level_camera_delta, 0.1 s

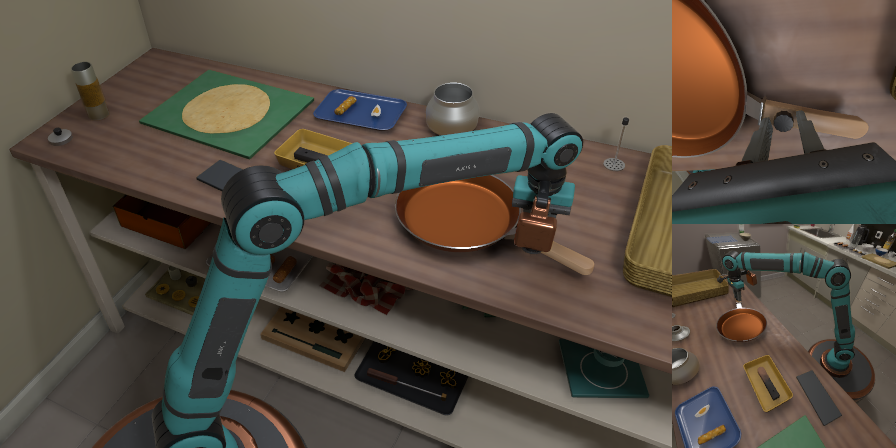R 347 959 1002, 0 100 0, 95 0 -32, 34. Camera 1034, -5 67 74, 100 7 0

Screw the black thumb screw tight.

R500501501500431500500
